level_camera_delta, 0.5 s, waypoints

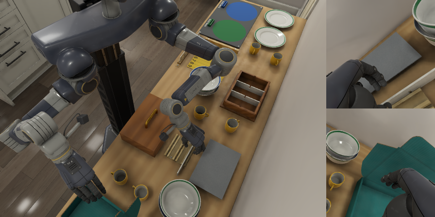R -228 750 215, 0 100 0, 70 0 -72, 96, tips 15 -12 123, 21 106 124, 4 106 125, -13 107 122, -28 104 102. L 122 939 402, 0 100 1, -85 0 52, 30, tips 15 -24 125, 24 -69 125, 6 -69 126, -10 -41 65, -21 -39 59. Base. Camera 1877, 0 84 54, 100 0 0

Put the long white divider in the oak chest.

R501500501 L495506495499497501499t500500500m500500500r500500500l500500500 B500500500
